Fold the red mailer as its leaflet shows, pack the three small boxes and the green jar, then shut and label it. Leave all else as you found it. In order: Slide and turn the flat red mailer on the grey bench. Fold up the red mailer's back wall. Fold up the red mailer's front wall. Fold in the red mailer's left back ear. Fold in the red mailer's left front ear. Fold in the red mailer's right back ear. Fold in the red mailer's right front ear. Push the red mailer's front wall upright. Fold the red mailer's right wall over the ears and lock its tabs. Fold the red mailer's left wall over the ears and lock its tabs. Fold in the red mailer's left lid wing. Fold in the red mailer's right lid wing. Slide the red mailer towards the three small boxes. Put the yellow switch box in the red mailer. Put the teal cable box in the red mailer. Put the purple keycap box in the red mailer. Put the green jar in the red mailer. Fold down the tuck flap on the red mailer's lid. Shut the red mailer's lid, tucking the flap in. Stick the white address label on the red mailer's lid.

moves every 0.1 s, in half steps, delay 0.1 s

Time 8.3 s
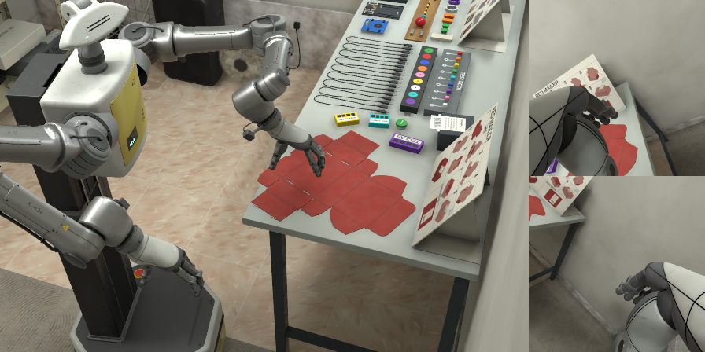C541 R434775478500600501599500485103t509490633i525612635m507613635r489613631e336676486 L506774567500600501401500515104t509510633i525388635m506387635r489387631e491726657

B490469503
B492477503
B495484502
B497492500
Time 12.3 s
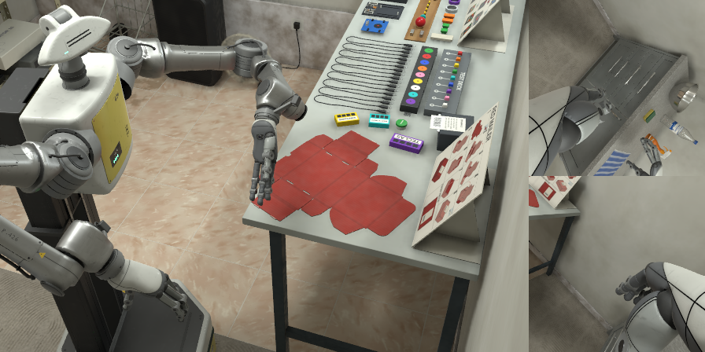C541 R428774466500600500599500486103t509490633i525612635m507613635r489613631e332677475 L489746554474463411501408538038t530396601i529348609m505334610r481343605e474762691

L676504624458426619500e440558577
L683552650462424620500e435554575
L672602676463422623500e429548573
L646646694465422622500
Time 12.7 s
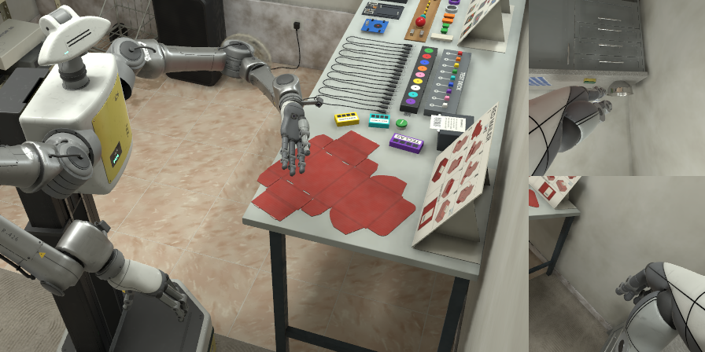C541 R428774466500600500599500486103t509490633i525612635m507613635r489613631e332677475 L536754588571461441539453579038t530396601i529348609m505334610r481343605e461772708

L606686706470420622500
L561708711475420619500e426524565
L512708702478426612500e432516556
L477686678481434600500e439506549
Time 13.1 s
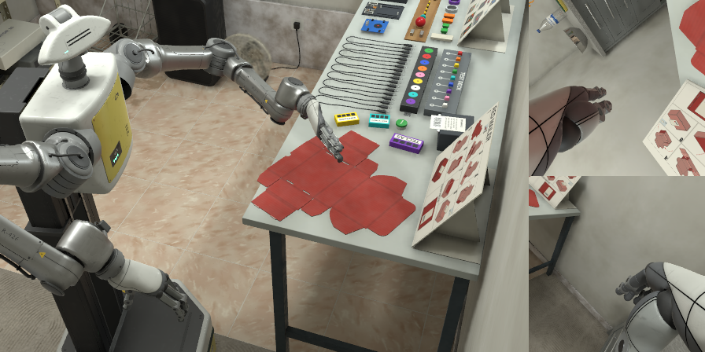C541 R428774466500600500599500486103t509490633i525612635m507613635r489613631e332677475 L553794629596525488514493599038t530396601i529348609m505334610r481343605e445777722

L458644649484444586500e454496538
L456604618484454571500e466492529
L457572590484464560500e476490522
L457548569482472553500e482486518
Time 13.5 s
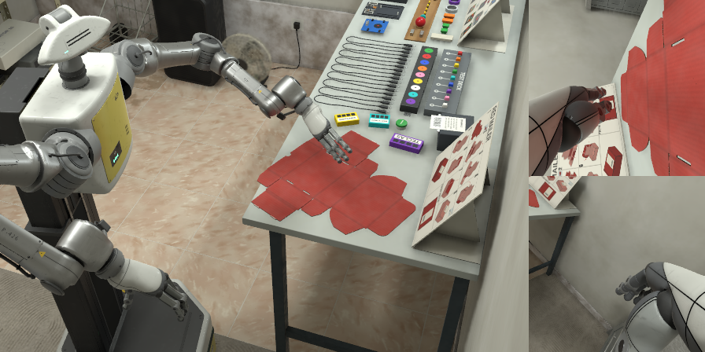C541 R428774466500600500599500486103t509490633i525612635m507613635r489613631e332677475 L544826660564576513476504597038t530396601i529348609m505334610r481343605e436775729

L454534550481478546500e483488515
L452526539481482542500e486490514
L453518530482486538500e488490513
L456512523485490533500e489490511
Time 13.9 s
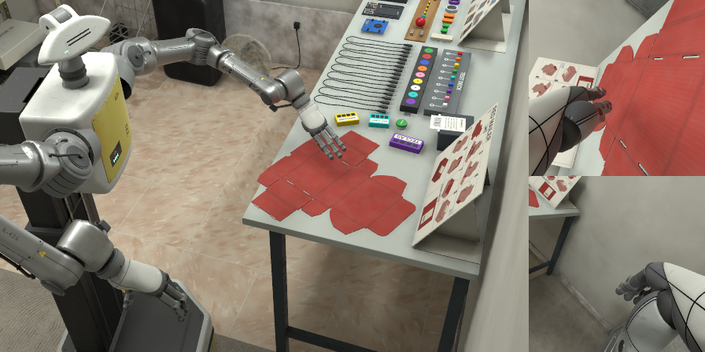C541 R428774466500600500599500486103t509490633i525612635m507613635r489613631e332677475 L532834671533594508460507591038t530396601i529348609m505334610r481343605e432773733

L457506515483490530500e490490509
L462502508485492526500e493492508
L470498505487496521500
L474498505491496518500
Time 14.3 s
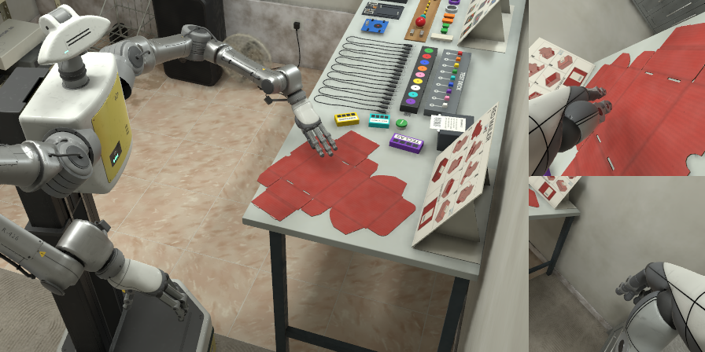C541 R428774466500600500599500486103t509490633i525612635m507613635r489613631e332677475 L522836673511599496452508588038t530396601i529348609m505334610r481343605e429771735

L480496502493496512500
L485496500494498508500
hold
hold
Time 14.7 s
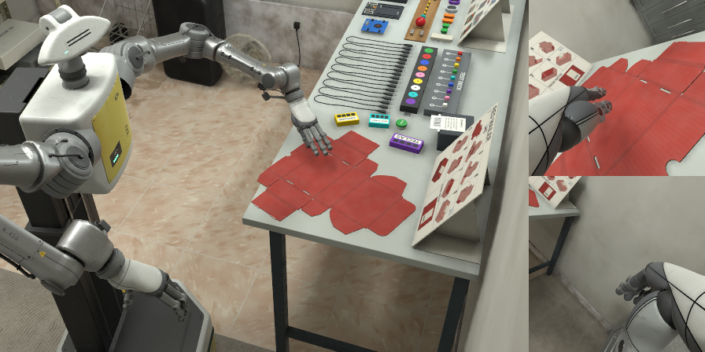C541 R428774466500600500599500486103t509490633i525612635m507613635r489613631e332677475 L519835673504600492450509586038t530396601i529348609m505334610r481343605e429770736

hold
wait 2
L496496500
hold
hold
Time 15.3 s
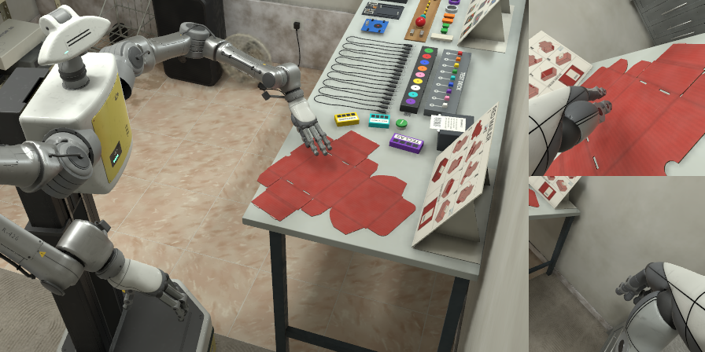C541 R428774466500600500599500486103t509490633i525612635m507613635r489613631e332677475 L519835673504600493450509586038t530396601i529348609m505334610r481343605e429770736

hold
Rt500501500i500502499
Rt502515504i500507497m500507499r500502499
Rt509554503i502524488m499522496r498512496
Rt516588488i503537476m499541485r496528487
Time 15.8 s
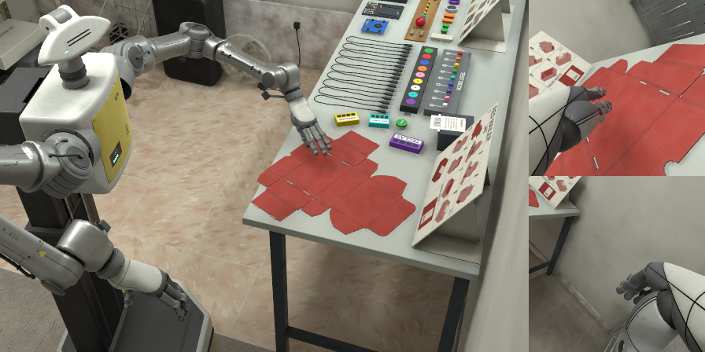C541 R428774466500600500599500486091t513520638i526628628m506627634r488620629e332677475 L519835673504600493450509586038t530396601i529348609m505334610r481343605e429770736

Rt518593469i504534474m498538482r494534481
Rt514568464i502521480m499529480r495524485
Ri501508491r497512490
Rt503511489m500507493r498508492
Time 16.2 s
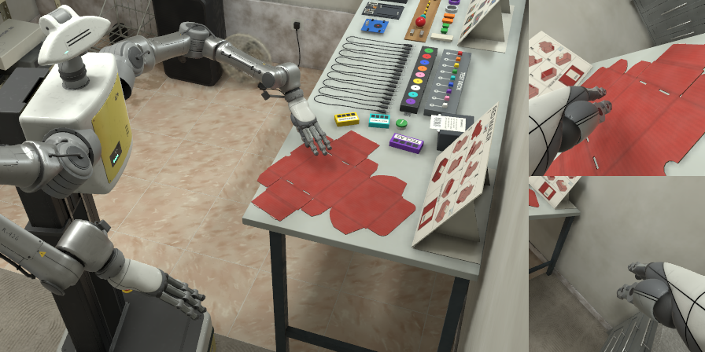C541 R428774466500600500599500486041t529601605i529653607m505663613r482650612e332677475 L519835673504600493450509586038t530396601i529348609m505334610r481343605e429770736

Rt501503497i500500499m500503497r499507493
Rt500501499i500500499
R502500501i500500499
R508502501501498498500i501504495
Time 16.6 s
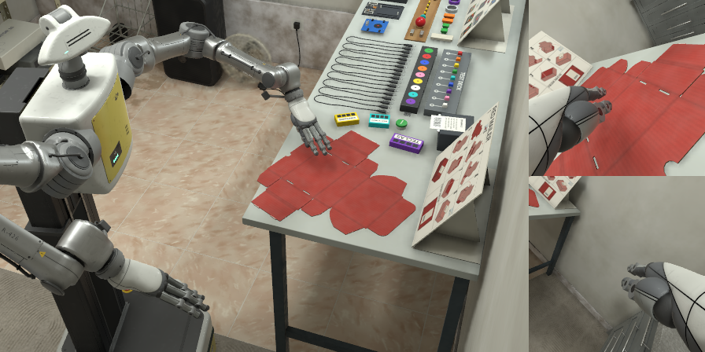C541 R429774466500600500599500486037t530604602i528650611m505666610r481657605e332677475 L519835673504600493450509586038t530396601i529348609m505334610r481343605e429770736

R516506502502496494500
R526508504505496493500
R534510505506494492500
R542514509506494492500i500503496
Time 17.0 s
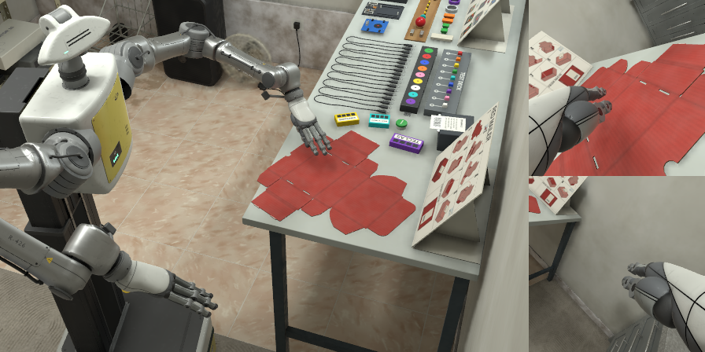C541 R435776467504600503599496490038t530605601i529652608m505666610r481657605e335681469 L519835673504600493450509586038t530396601i529348609m505334610r481343605e429770736

R550516510506494490500e538528459
R559518513508492486500e542536455
R567522517509492484500e546548450
R572526521509492484500e552558446
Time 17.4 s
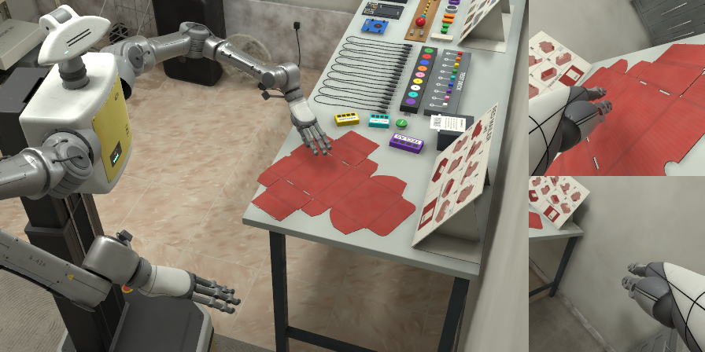C541 R451781471514598511599486495038t530605601i528652608m505666610r481657605e344689459 L519835673504600493450509586038t530396601i529348609m505334610r481343605e429769736

R576528525509492484500
R583530530509494482500
R588534534511496483500
R592538540511496483500
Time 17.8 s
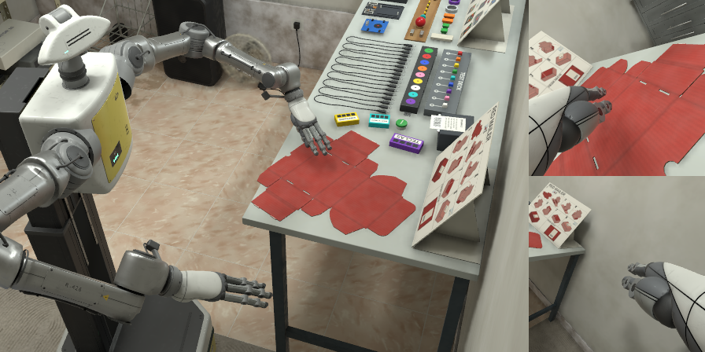C541 R467787477523596518597477498038t530605601i528652608m505666610r481657605e358704448 L519835673504600493450508586038t530396601i529348609m505334610r481343605e429769736

R593542547511498483500
R594544556511500483500
R593548562512502486500e589612483
R590554569513502490500e590616491
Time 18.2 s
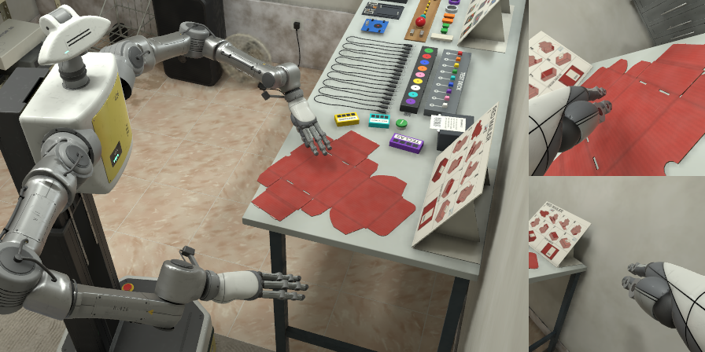C541 R491799490533590529594466496038t530605601i528652608m505666610r481657605e376726442 L519835673504600493450508586038t530396601i529348609m505334610r481343605e428770736

R587558579512502492500e595616504
R584562586511504494500e595620517
R577566596510506496500e593626532
R569566606509506499500e590620543
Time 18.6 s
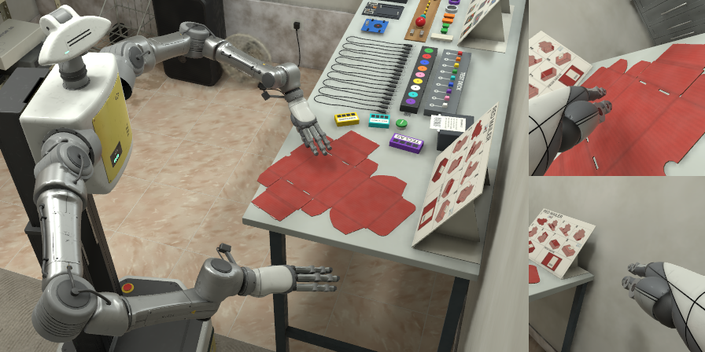C541 R508811507536586535593464491038t530605601i528652608m505666610r481657605e396751445 L519835673504600493450508586038t530396601i529348609m505334610r481343605e428769736

R560568617509504504500e589618558
R552568625508502507500e584612569
R541566631507502509500e580606580
R532564638504500510500e573600590
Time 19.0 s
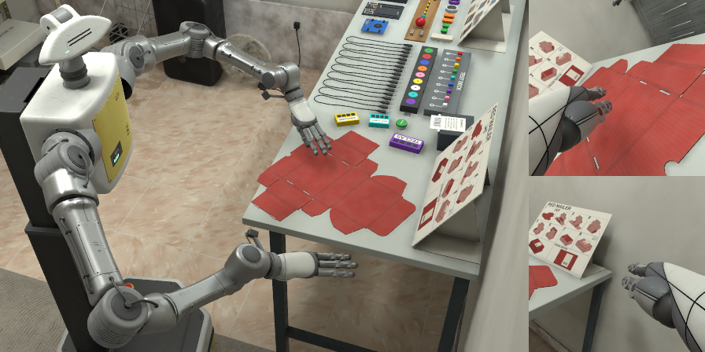C541 R520827534532586541595471487038t530605601i528652608m505666610r481657605e414775459 L519835673504600493450508586038t530396601i529348609m505334610r481343605e428769736

R523556644502496512500e568592599 L498498499
R517544643498494510500e562580603
R515532638493492508500e557570608
R514520629485490505500e551558612
